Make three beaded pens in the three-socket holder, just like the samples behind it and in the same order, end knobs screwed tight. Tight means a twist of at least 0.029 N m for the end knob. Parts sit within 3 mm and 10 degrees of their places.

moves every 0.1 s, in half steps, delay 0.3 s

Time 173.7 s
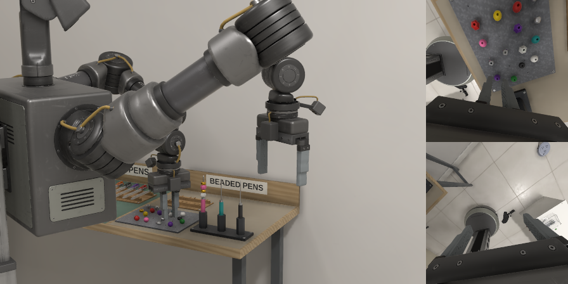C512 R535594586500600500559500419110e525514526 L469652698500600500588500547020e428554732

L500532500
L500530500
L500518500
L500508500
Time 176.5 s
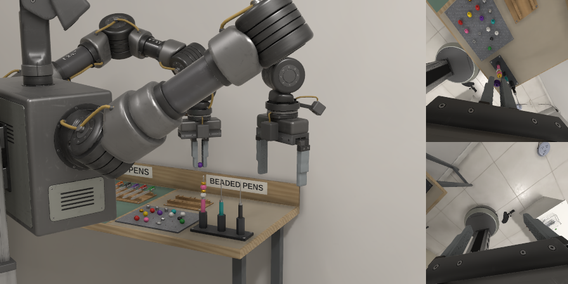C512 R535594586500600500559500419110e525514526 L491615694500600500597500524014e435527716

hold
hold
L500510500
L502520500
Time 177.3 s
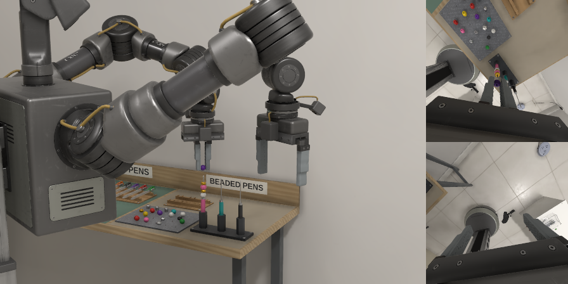C512 R535594586500600500559500419110e525514526 L493617694500600500598500521014e437528715

L500524500
L498526500
L498520500
hold
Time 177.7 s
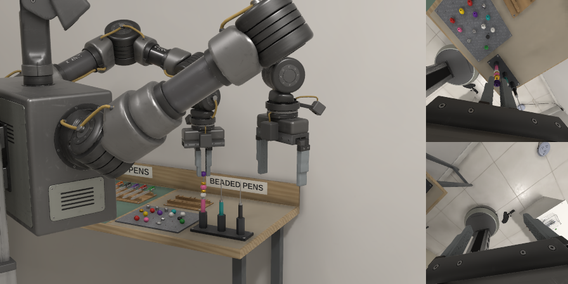C512 R535594586500600500559500419110e525514526 L493622694500600500598500521014e438531715

L500500500
hold
hold
L500500500500500500507
hold
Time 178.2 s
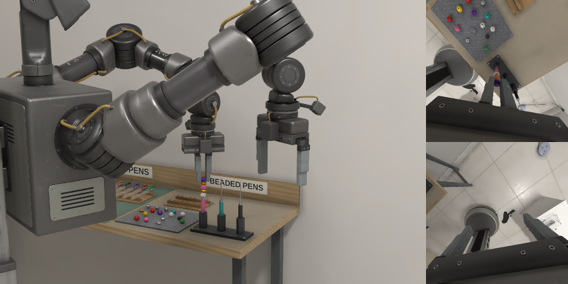C512 R535594586500600500559500419110e525514526 L493625694500600500598500521014e439534716

hold
hold
L498488502
L494466506
L476460522500502500500
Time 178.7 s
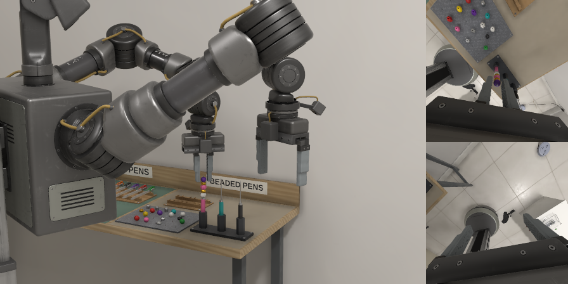C512 R535594586500600500559500419110e525514526 L493625694500600500598500521021e439534716

L450472548500504500500e446474536
L433500571500506500497e432488555
L429524579500506500500
L433548579500506500500
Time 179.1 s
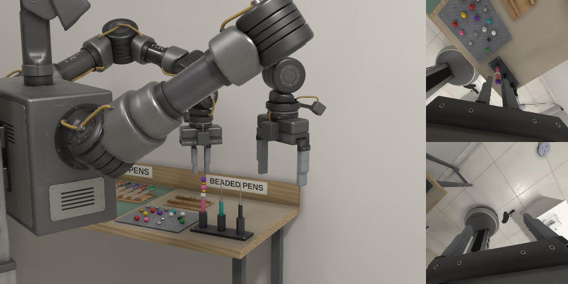C512 R535594586500600500559500419110e525514526 L490619696500600500598500520021e436531717

L441564575500506500500
L451576570
L457582566500504500500
L461586562500504500500e470552534
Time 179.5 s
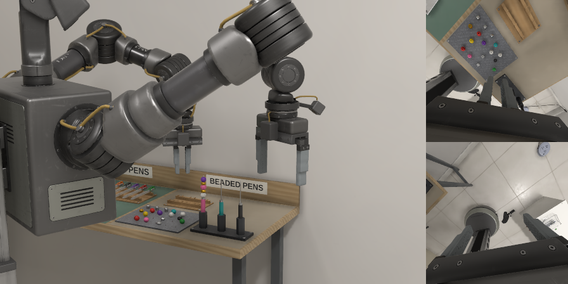C512 R535594586500600500559500419110e525514526 L476625711500600500599500516018e423531728

L465586558500504500500e474548528
L470576550500504500500e478550524
L478558538e480554522
L486536524e484540516
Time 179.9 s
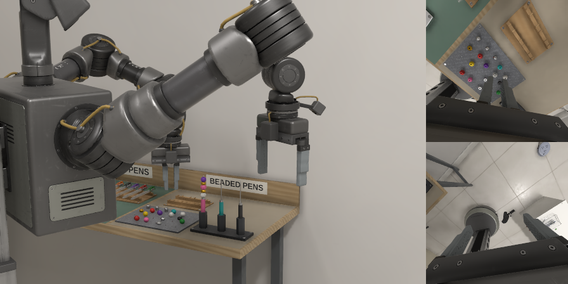C512 R535594586500600500559500419110e525514526 L468641724500600500599500513018e415542737

Le490518508
L498502502
hold
hold
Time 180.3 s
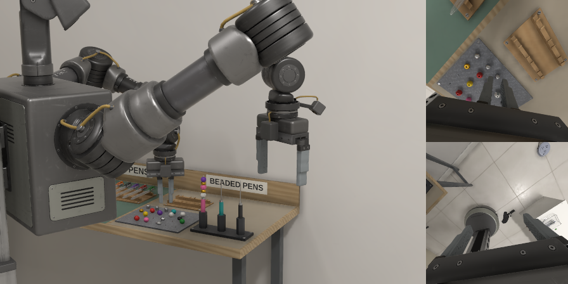C512 R535594586500600500559500419110e525514526 L463652731500600499599500511018e411551741

L502514500
L502528500
L502536500
L502530500
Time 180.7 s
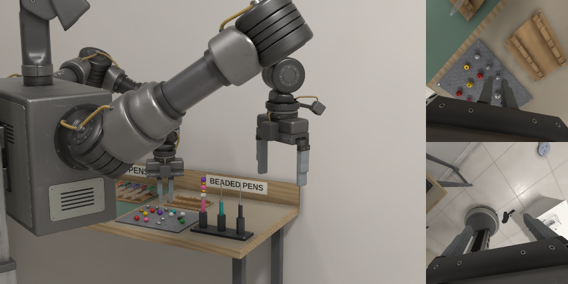C512 R535594586500600500559500419110e525514526 L463652731500600500599500512018e411552741

L500518498
hold
L500500500
L500500500502500500492
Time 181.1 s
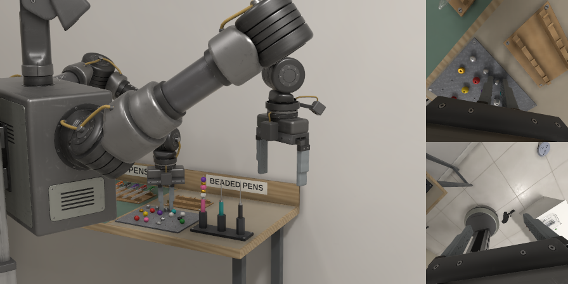C512 R535594586500600500559500419110e525514526 L464658731500600499599500512018e413556741

hold
L500500500
L500500500500500500497
hold
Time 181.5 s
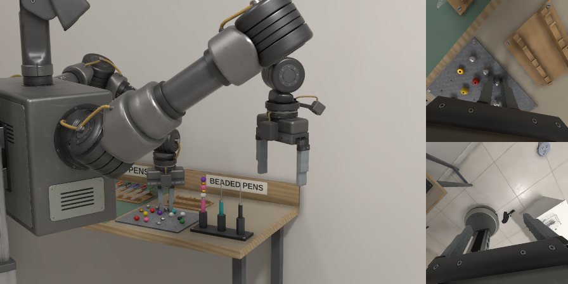C512 R535594586500600500559500419110e525514526 L464659731500600500599500511013e413556741

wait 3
L500476500
L502452496
L516430478500498500500
L532424458500496500500
L547422438500496500500e542450468
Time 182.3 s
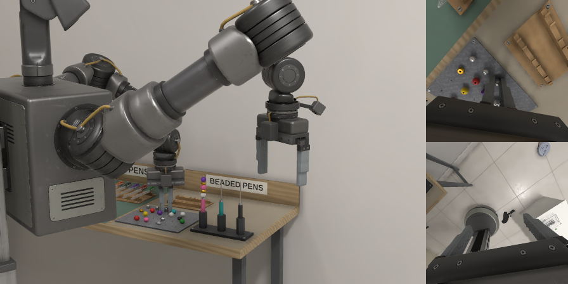C512 R535594586500600500559500419110e525514526 L464658731500600500599500511011e413556741

L553428430500496500500e548450462
L555430426500496500500
L555430426498494500500
L555430424498494500500
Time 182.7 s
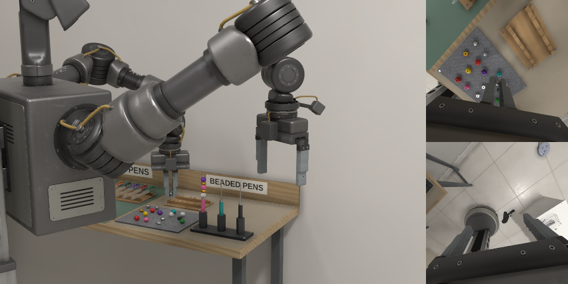C512 R535594586500600500559500419110e525514526 L471641722500600500599500514011e419544736

L555432426
L553434426500496502500
L551438432500494500500e545450436
L540450446500494500500e535450440
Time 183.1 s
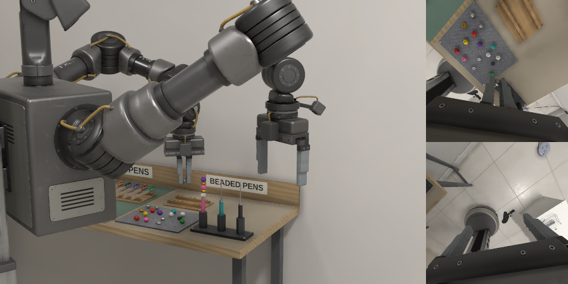C512 R535594586500600500559500419110e525514526 L482628708500600500598500517011e429536727

L530464462e524462454
L514482478
hold
hold
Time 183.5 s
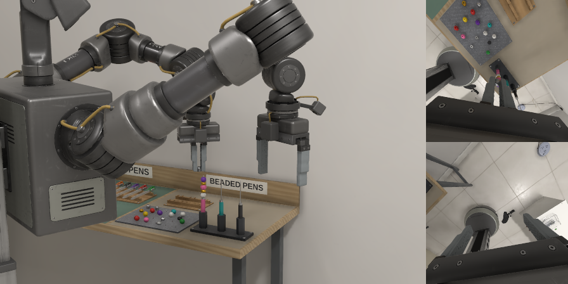C512 R535594586500600500559500419110e525514526 L490617696500600500598500520011e435529717

L500500502
hold
L500504500
L502516500
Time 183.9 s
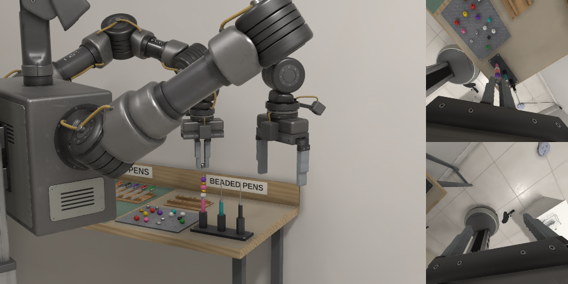C512 R535594586500600500559500419110e525514526 L492615693500600500598500521011e437527714

L502526500
L502526500
L502520500
L500516500
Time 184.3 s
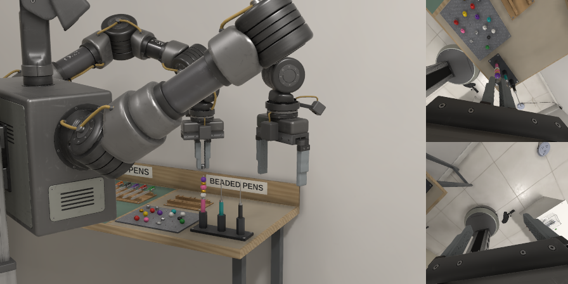C512 R535594586500600500559500419110e525514526 L492616693500600500598500521011e437528715

L500510500
hold
L500502500
hold
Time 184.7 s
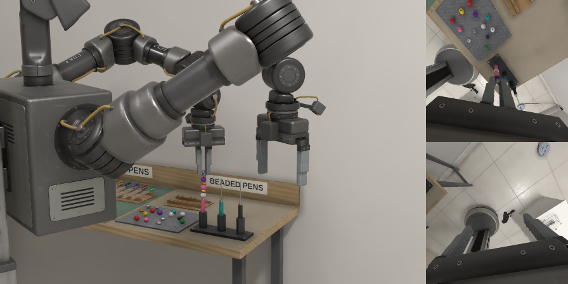C512 R535594586500600500559500419110e525514526 L493621693500600500598500521011e438531715

hold
L498502500500526500500
L498502500500556500500
L498502500500590500500
L496502500500612500500e498474486
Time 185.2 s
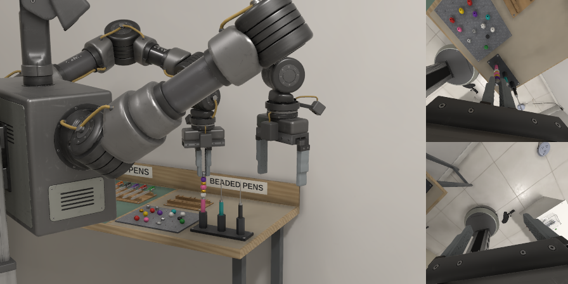C512 R535594586500600500559500419110e525514526 L493621693500600500598500520011e438531715

L496502502500624500500
L496502502500626500500
L498502500500626500500
L498502502500626498500
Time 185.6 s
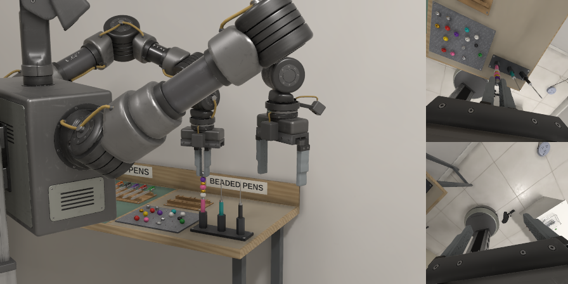C512 R535594586500600500559500419110e525514526 L492621693500600500591500458011e438528714

L498502502500626498500
L500502502500626500500e500490490
L500502500500626500500e502500498
L500502500500626500500e502504502
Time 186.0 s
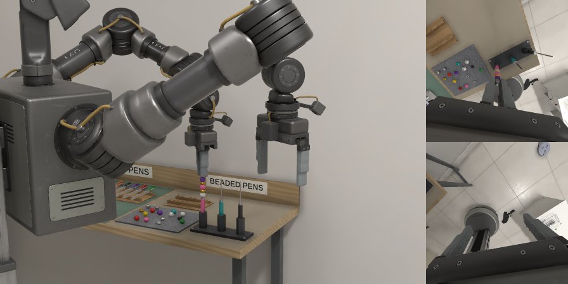C512 R535594586500600500559500419110e525514526 L492621694500600500527500404011e438524711

L500502502500626500500e500504504
L500502502500626500500
L500502500500626500500e500500500
L500502500500628500500e500504504
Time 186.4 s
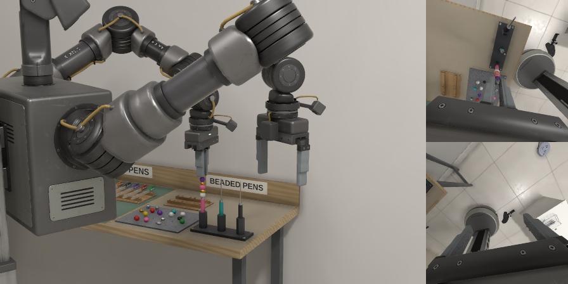C512 R535594586500600500559500419110e525514526 L492621694500600500445500417011e437522710

L500502500500626500500
L502502502500622500500e500492492
L500500500500604500500
L500500500500582500500
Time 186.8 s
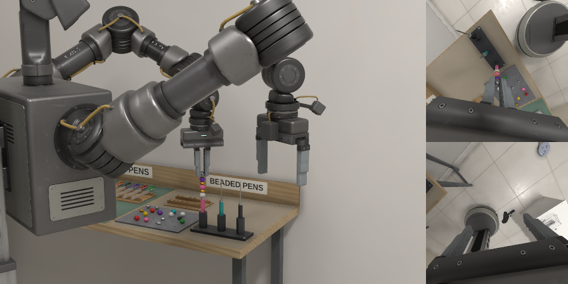C512 R535594586500600500559500419110e525514526 L492621694500600500401500488011e438522710

L500500500500546500500
L500500500500518500500
hold
L500500500500500500500
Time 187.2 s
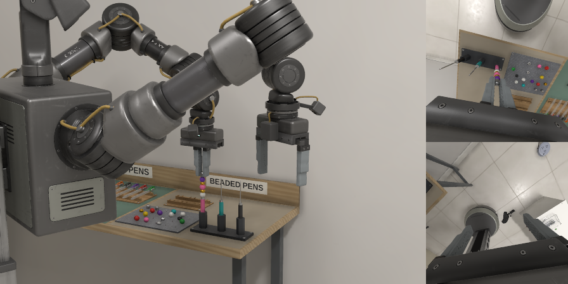C512 R535594586500600500559500419110e525514526 L492621694500600500414500551011e438520708

hold
L500500500500500500508
hold
hold
hold
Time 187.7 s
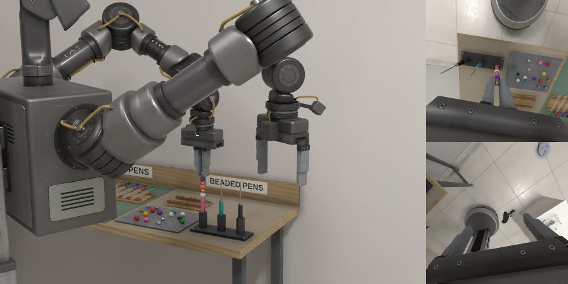C512 R535594586500600500559500419110e525514526 L492621694500600500416500554011e438520707

L500500500500486500500
L500500500500460500500
L500500500500426500500
L500500500500396500500
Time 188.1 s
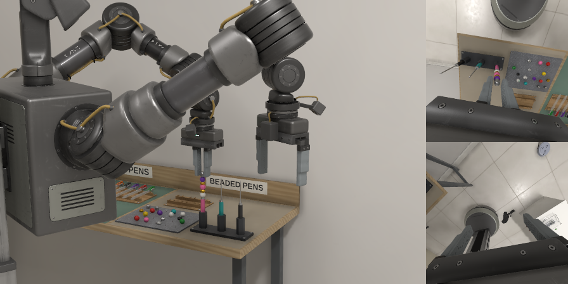C512 R535594586500600500559500419110e525514526 L492621694500600500416500554019e438520707

L500500500500378500500
L500500500500372500500
L500500500500372500500
L498500500500374500500
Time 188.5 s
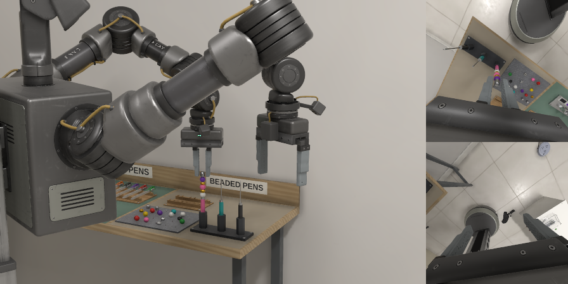C512 R535594586500600500559500419110e525514526 L492621694500600500400500502019e438523710

L498500500500372500500e500520514
L500500500500372500500
L500500500500370500500
L500500500500372500500
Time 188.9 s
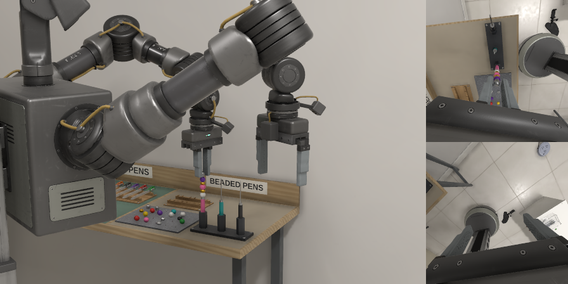C512 R535594586500600500559500419110e525514526 L492621694500600500443500418019e438529715

L500500500500372500500e500504502
L500500500500372500500
L500498500500372500500e500494496
L500498500500372500500
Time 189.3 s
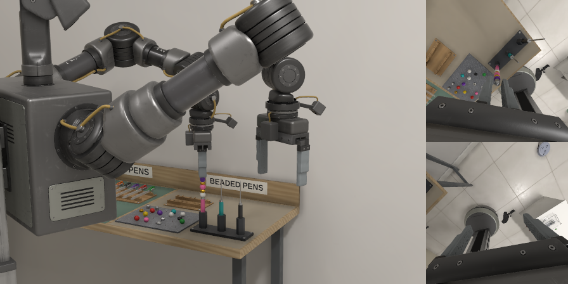C512 R535594586500600500559500419110e525514526 L492621694500600500516500401019e438533717

L500498500500372500500e500492496
L498500500500372502500
L498500500500372502500e502496496
L500500498500372500500e500500500
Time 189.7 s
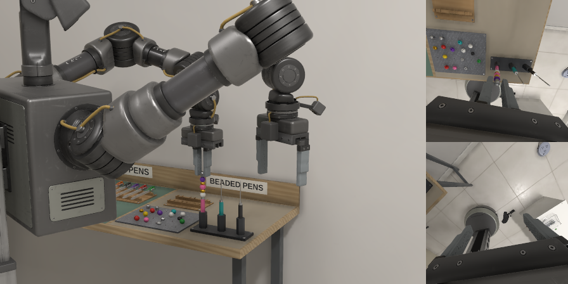C512 R535594586500600500559500419110e525514526 L492621694500600500591500460019e438533717

L500498500500372500500e498494498
L500500500500372500500e498498500
L500500500500370500500e500504502
L500500500500372500500e500500500
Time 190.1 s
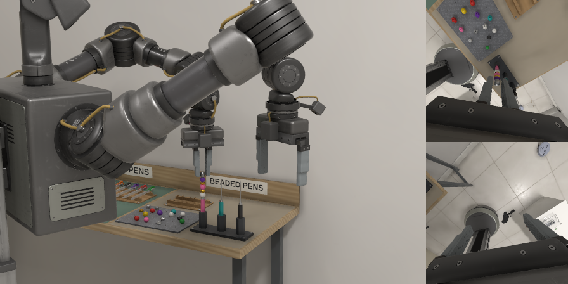C512 R535594586500600500559500419110e525514526 L492621694500600500594500534019e438532716

L500500500500370500500e500500500
L500500500500372500500e498494498
L500500498500384500500
L498500500500404500500
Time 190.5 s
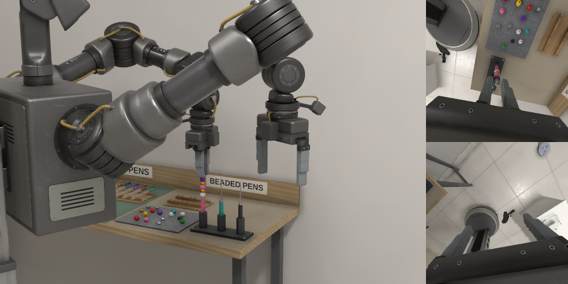C512 R535594586500600500559500419110e525514526 L492621694500600500534500594019e438533716

L498500500498434500489
L500500502498468500500
hold
L500500500
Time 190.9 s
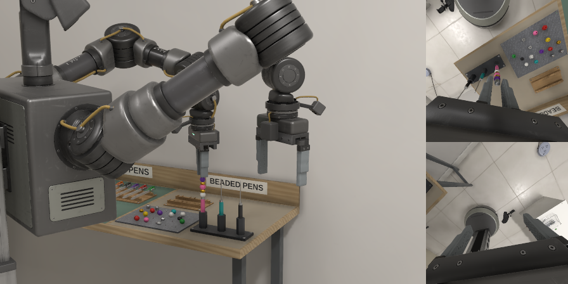C512 R535594586500600500559500419110e525514526 L492621694500600500462500592019e438533717

hold
L500500500502500500496
L500500500502500500504
hold
hold
